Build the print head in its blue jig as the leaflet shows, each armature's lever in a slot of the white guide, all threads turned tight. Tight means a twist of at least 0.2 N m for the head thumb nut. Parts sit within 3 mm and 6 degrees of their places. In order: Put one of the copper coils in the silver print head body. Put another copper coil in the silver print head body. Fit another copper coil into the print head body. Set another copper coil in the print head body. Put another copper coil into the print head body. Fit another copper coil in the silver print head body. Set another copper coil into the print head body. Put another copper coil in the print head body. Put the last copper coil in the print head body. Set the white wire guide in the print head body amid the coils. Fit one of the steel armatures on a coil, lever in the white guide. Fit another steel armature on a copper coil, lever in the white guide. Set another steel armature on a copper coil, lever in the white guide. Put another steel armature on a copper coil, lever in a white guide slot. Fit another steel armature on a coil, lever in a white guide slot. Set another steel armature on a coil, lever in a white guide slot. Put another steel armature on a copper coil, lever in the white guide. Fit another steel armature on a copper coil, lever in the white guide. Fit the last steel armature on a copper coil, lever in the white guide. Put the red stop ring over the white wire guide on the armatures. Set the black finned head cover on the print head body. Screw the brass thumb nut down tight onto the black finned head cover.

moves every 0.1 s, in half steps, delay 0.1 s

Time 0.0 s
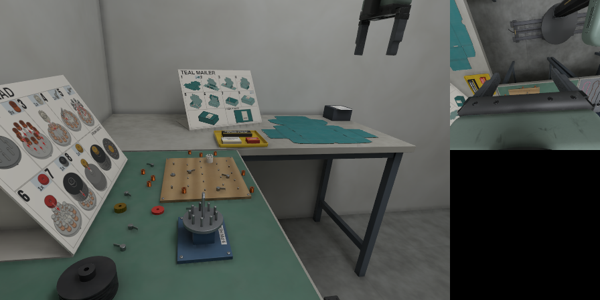C521 R595497419500600500514500401110e618422333

hold
R494502492
R485506481
R467510460
R449516440
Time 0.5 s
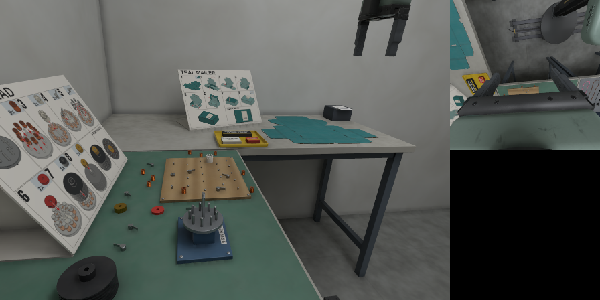C521 R592498416500600500513500401110e619422332

R440520426
R438522420
R435524419
R434524420
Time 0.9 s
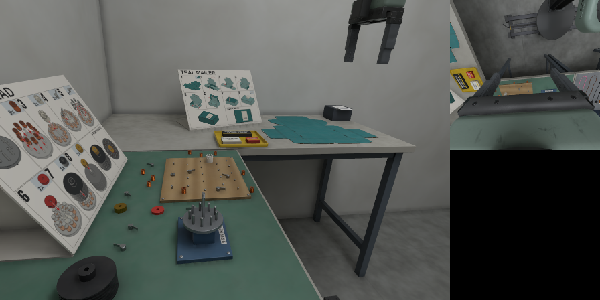C521 R579503400500600500514500401110e626420327

R436524421
R436522421
R436522421
R435524419
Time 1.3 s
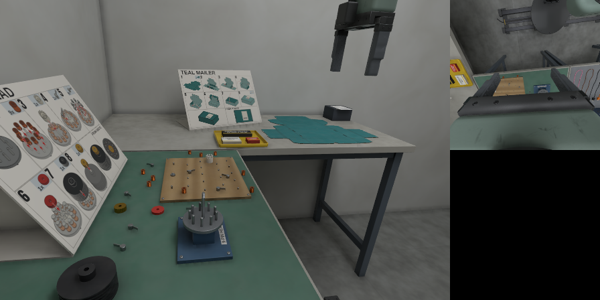C521 R564508382500600500514500401110e628420325

R435526419
R436524421
R436524421
R436526421
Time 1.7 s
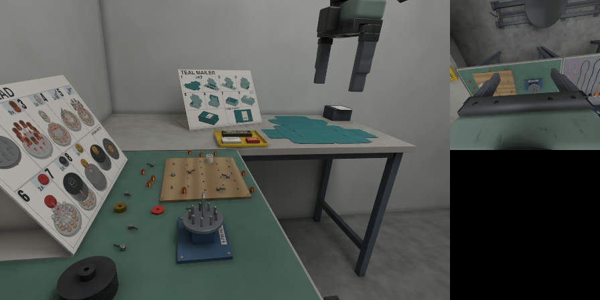C521 R550514364500600500514500401110e624420324

R436526421
R437526423
R436528421
R436528421
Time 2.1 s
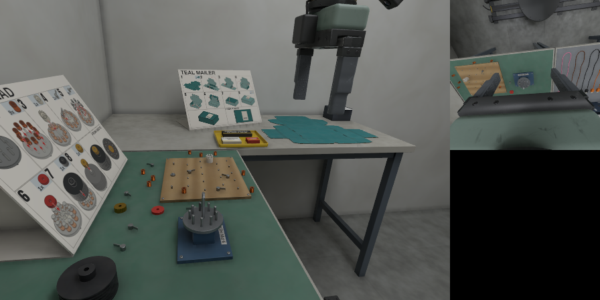C521 R535520347500600500514500401110e614421322

R437528423
R438530425
R445532431
R455530443
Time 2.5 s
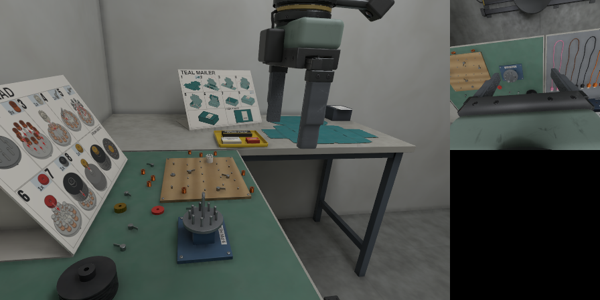C521 R521526329500600500514500401110e602425317

R468524462
R481520478
R491512491
R498504496
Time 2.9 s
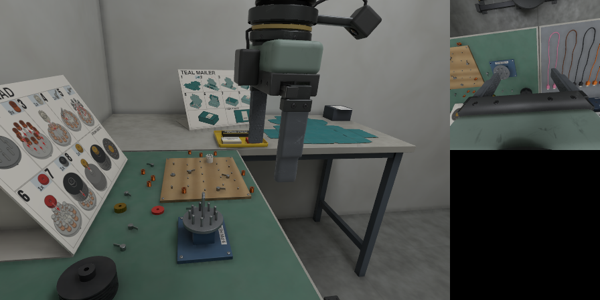C521 R515531322500600500514500401110e593428314

hold
hold
hold
B500497500
B500487500
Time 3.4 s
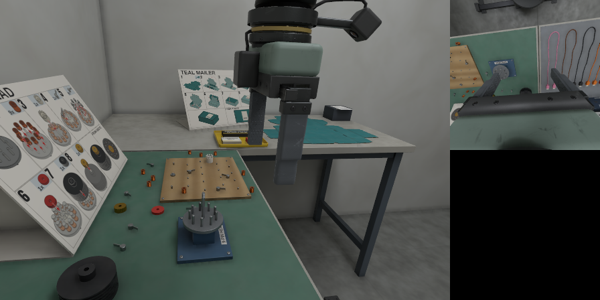C521 R515532322500600500514500401110e593428314

B501475500
B501463500
B501454500
B501446500
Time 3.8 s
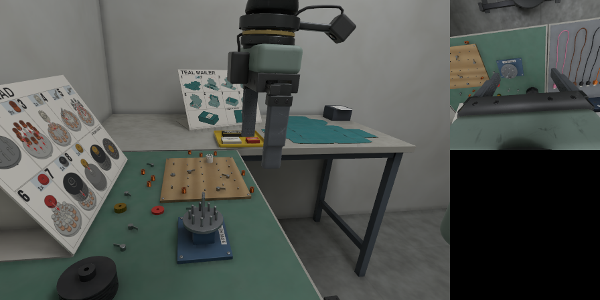C521 R513532334500600500514500401110e592428323

B501441500
B502438500
B501438501
R500500500 B501440501
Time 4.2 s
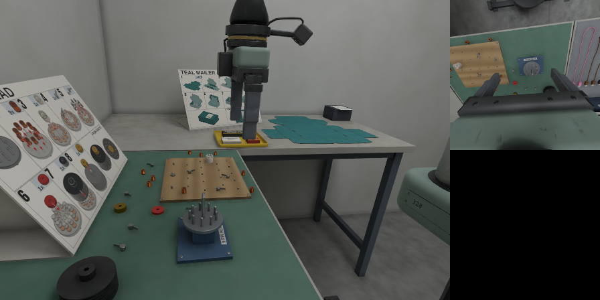C521 R509532360500600500514500401110e587428349

B502446500
B501453500
B500462500
B501473500
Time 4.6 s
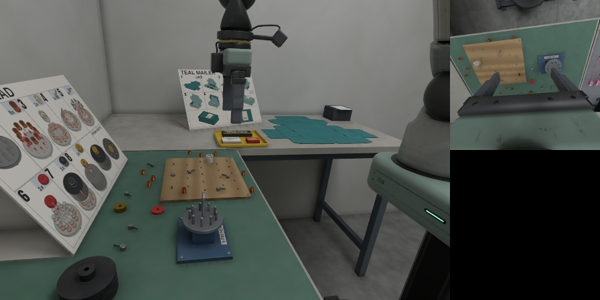C521 R505532383500600500514500401110e583428373

B501485500
hold
hold
hold
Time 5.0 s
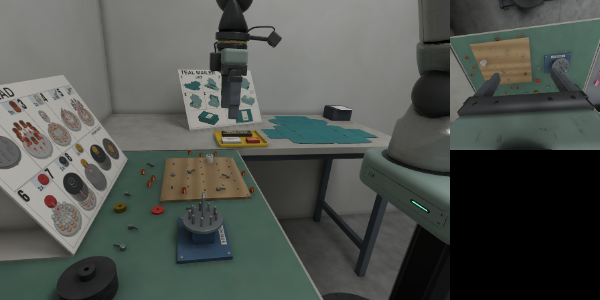C521 R504532389500600500514500401110e582428381

hold
hold
hold
R496504500500506500460
R491510500500512500460
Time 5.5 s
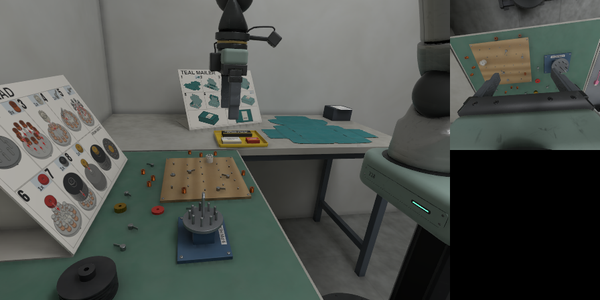C521 R504532389500600500513500401109e582428381

R485520500500522500460
R481528502500530500460
R478530501500534500460
R478532499500536500488
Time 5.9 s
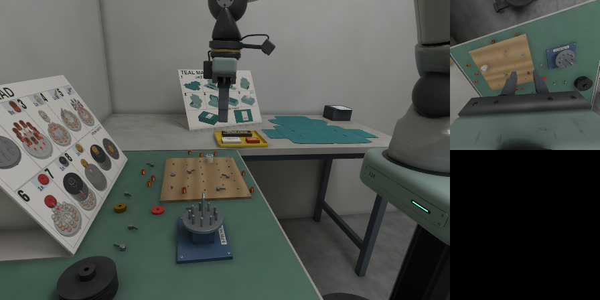C521 R500537389500600500494500400025e578430380

R478532499500536500500
R476532500500536500500
R477532502501536502500
R478532501501536502500
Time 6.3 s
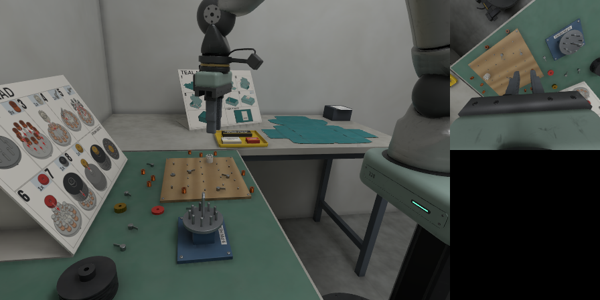C521 R495544389500600500467500406022e570434377

R478532501500536500500
R476532500500536500500
R476534500500534500500
R477534502500534500500
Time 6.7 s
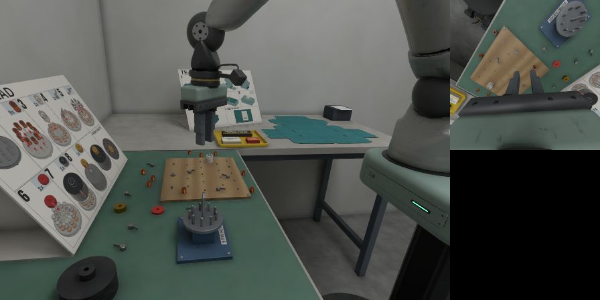C521 R490551389500600500442500419022e563440374

R477534502500536500500
R478534499499536503500
R478536499499536503500
R478536501500536500500
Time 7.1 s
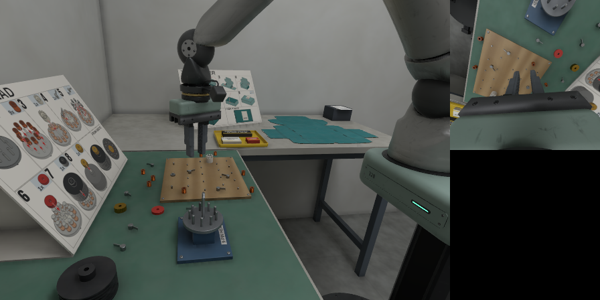C521 R485559389500600500422500438022e557446372

R478538501500534500500
R478538499500534500500
R480538500500530500500
R483534501500524500500
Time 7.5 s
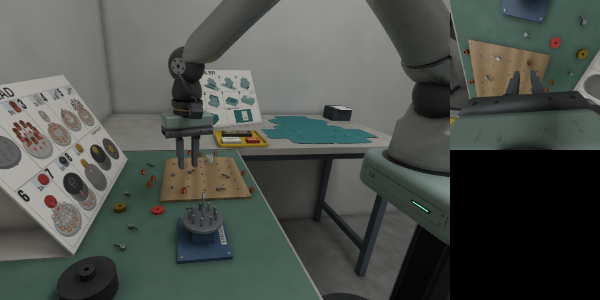C521 R480567389500600500408500461022e550453369

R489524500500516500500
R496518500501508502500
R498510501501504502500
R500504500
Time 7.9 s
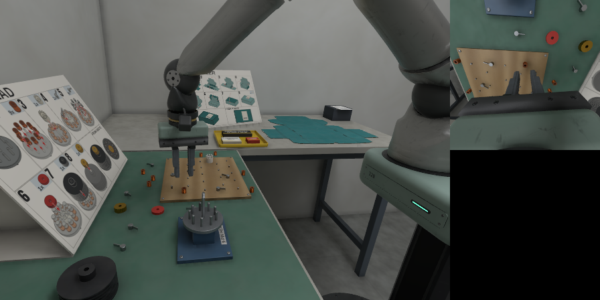C521 R478572389500600500404500471022e546458368

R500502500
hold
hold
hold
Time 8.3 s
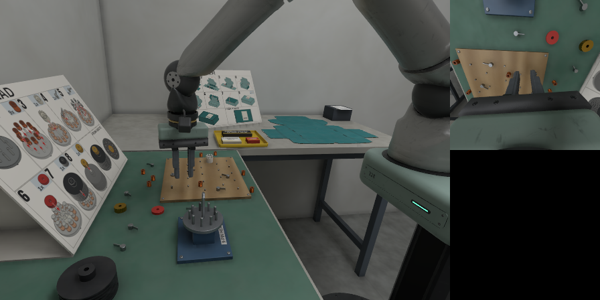C521 R478573389500600500404500471022e546458368

hold
R507496506
R511494510
R511498510
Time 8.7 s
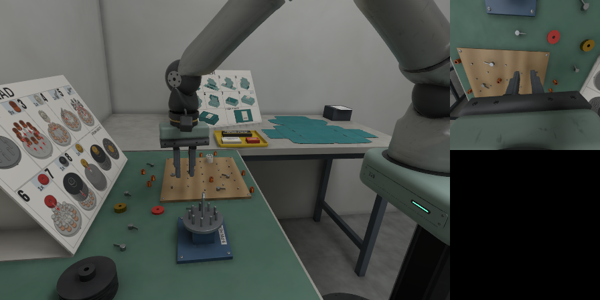C521 R479572390500600500404500471022e546458368

R508504508
R506504504
hold
R500500500
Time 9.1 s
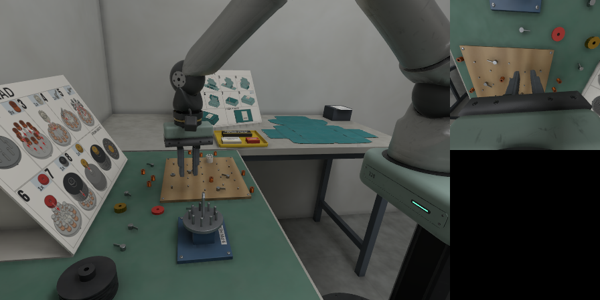C521 R481573391500600500404500471022e547457369

hold
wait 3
R503492503500506500500
R508486508500510500500
R515484513500518500500
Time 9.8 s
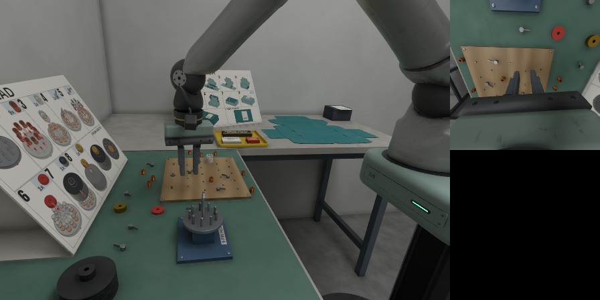C521 R481572392500600500403500474022e547456369

R522488521500526500500
R526492524500532500500
R524494524500532500500
R526498524500532500500
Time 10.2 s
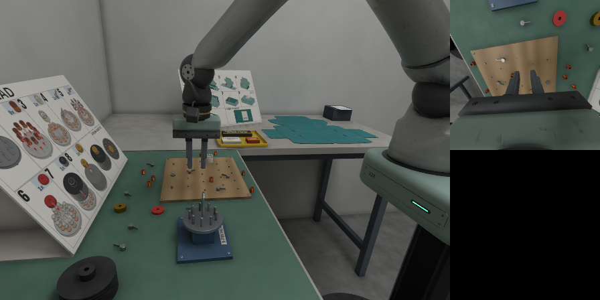C521 R486569396500600500400500494022e550453369

R526502524500534500500
R526504524500532500500
R523506523499530498500
R520508520500526500500
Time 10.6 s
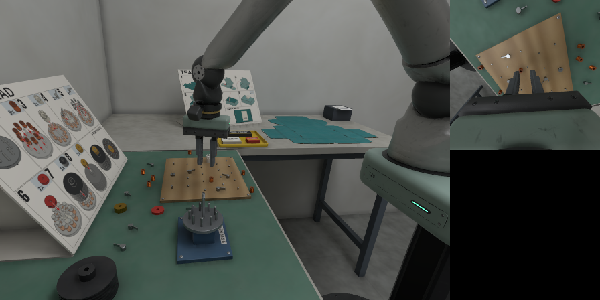C521 R492570402500600500402500519022e552451369

R515512515500520500500
R512512508500514500500
R505510506
R502506504500502500500
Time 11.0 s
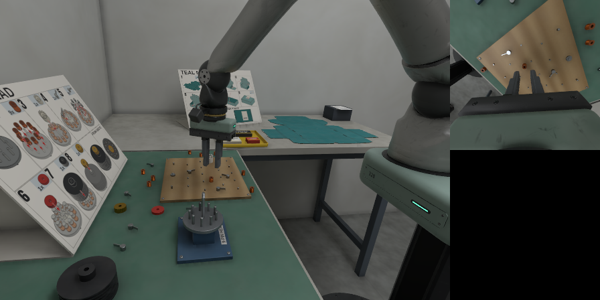C521 R495572404500600500405500532022e551451370

hold
hold
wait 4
R500510500
R500522500
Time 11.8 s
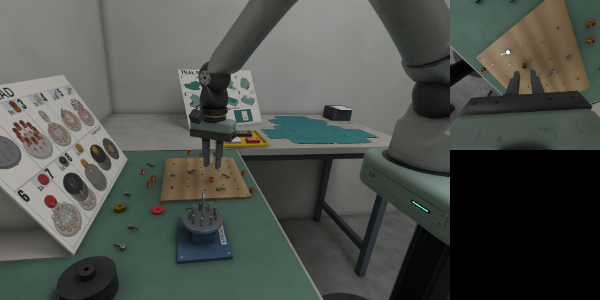C521 R495573405500600500406500533022e551452370

R500530500
R500530500
R500522500
R500514500
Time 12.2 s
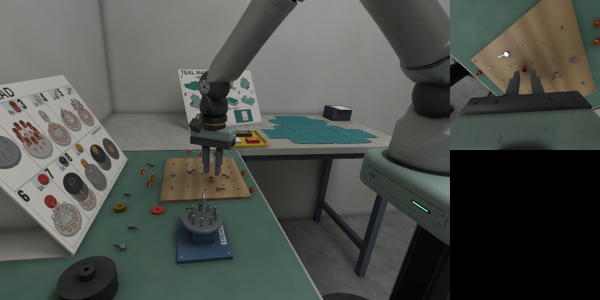C521 R495578405500600500406500533022e548455371

hold
R500502500
R500500500500500500486
hold
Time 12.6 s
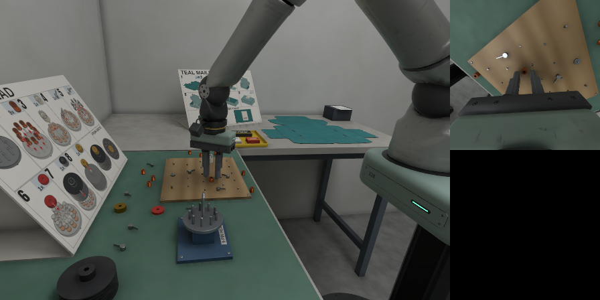C521 R495580405500600500406500533022e547456371

hold
hold
R500500500500500500497
R500500500500500500504
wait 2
R501484497500500500505
R500468491500498500500
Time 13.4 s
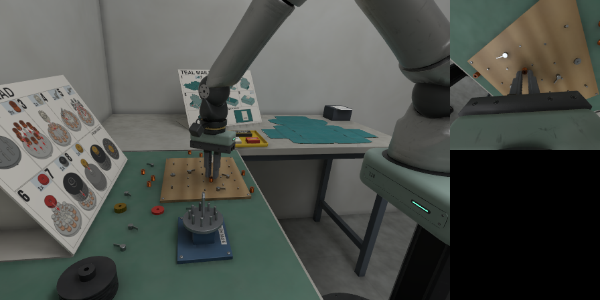C521 R495580405500600500406500533011e547456371

R497456464500486500500
R493452435500474500500e534476463
R493456420500468500500e534478459
R493466416502466499500e530482465
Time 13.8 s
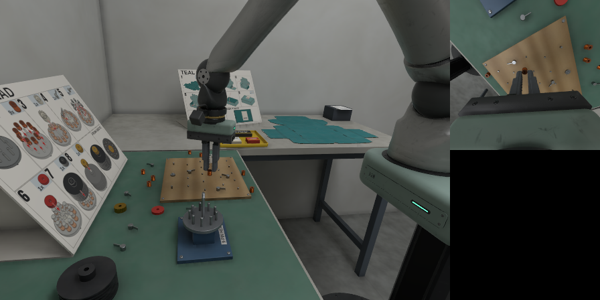C521 R494570395500600500402500520011e553451366

R492472414500466500500e526486469
R491476410500464500500e522490471
R493482411500464500500e518494472
R494486413499468498500
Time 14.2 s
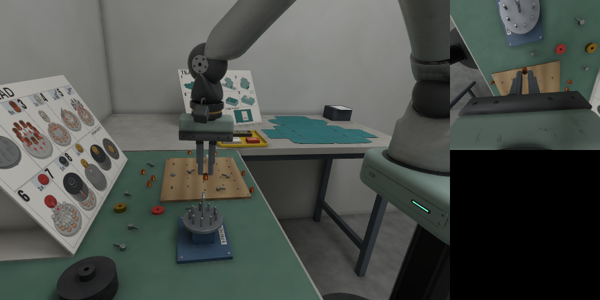C521 R492564375500600500400500492011e559447359

R495494421499472498500
R497504435500478500500
R499508459498486501500
R499510478498494501500
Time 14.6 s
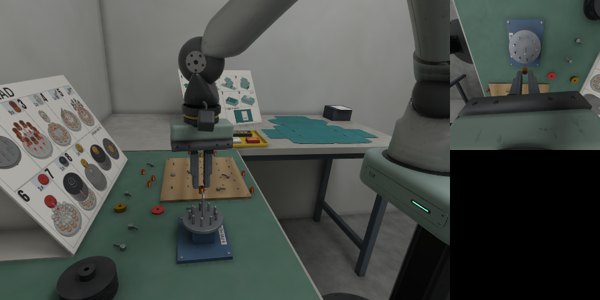C521 R491563359500600500404500473011e561448353

R499508492500498500500
R500504496
hold
hold
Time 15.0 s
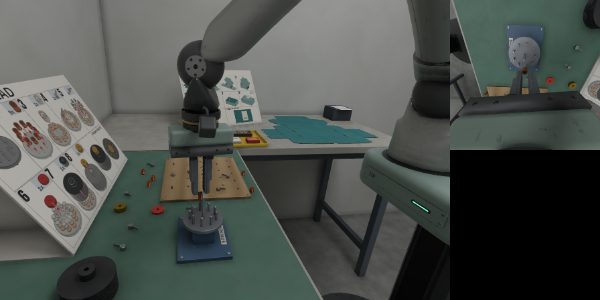C521 R491565357500600500404500471011e561449352

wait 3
R498504496
R497506493
hold
hold
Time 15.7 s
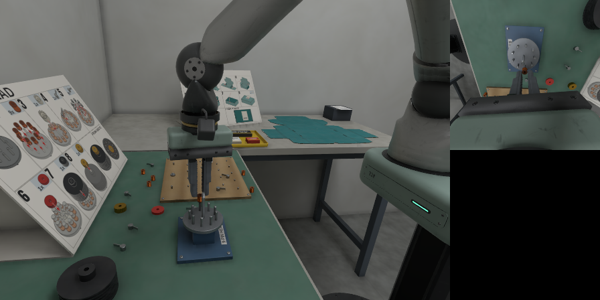C521 R491566356500600500404500471011e561449351

R500502500
R500506500
R500508500
R500508500
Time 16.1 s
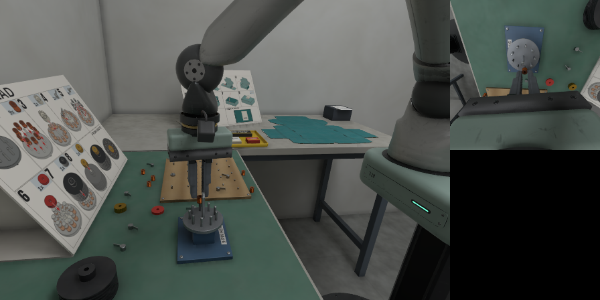C521 R491566356500600500404500471011e560450351

hold
hold
hold
R500504500
R500508500
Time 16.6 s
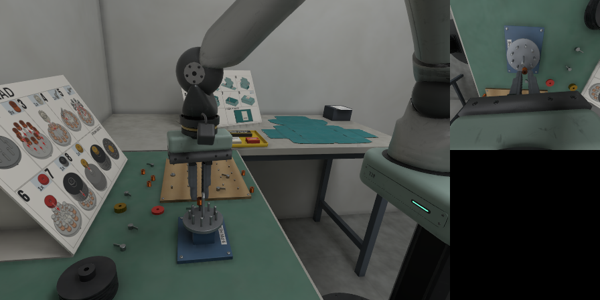C521 R491567356500600500404500471011e560450351

R500508500
R500506500500500500510
R500504500500500500506
hold
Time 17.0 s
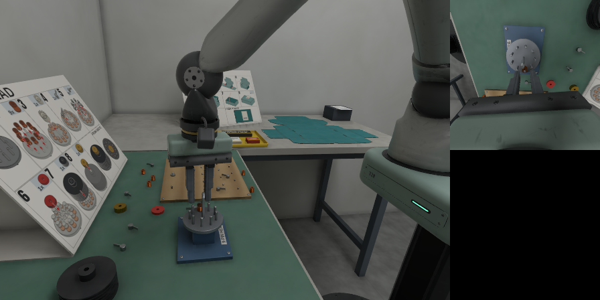C521 R491569356500600500404500471021e559451351

hold
hold
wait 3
R501484502500498500500
R504470505500494500505
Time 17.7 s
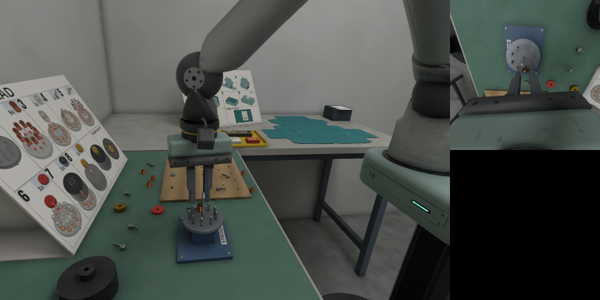C521 R491569356500600500404500471017e559451351

R513474514500484500500
R520484526500472500500
R525492532500466500500
R527496532500464500500
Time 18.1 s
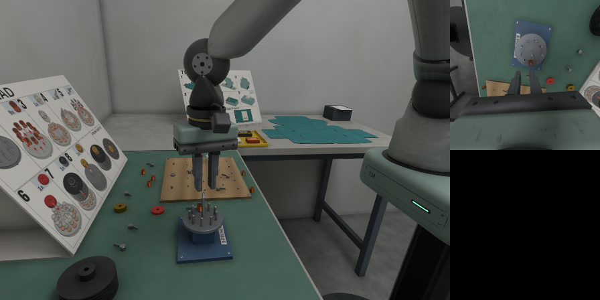C521 R494563360500600500410500457020e562446354

R527500532500464500500
R527502532500466500500
R527502532500466500500
R527504532500464500500
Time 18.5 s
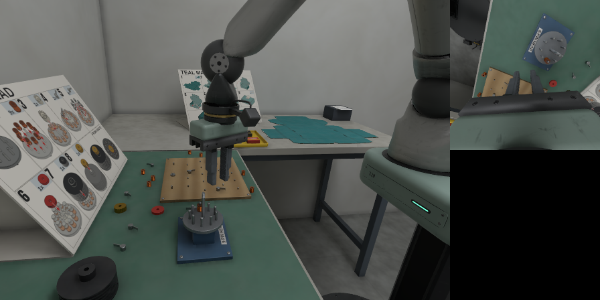C521 R500564367500600500425500434022e565442361

R527506532500464500500
R526508534500464500500
R525506532500464500500
R527508532502466499500
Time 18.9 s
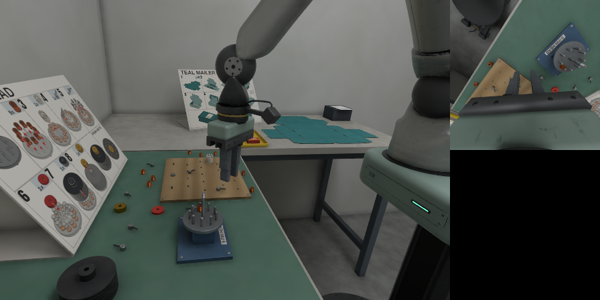C521 R506565375499600500447499415022e566439368

R527510532502466499500
R527510532499464498500
R528510533499464498500
R527510532500466500500
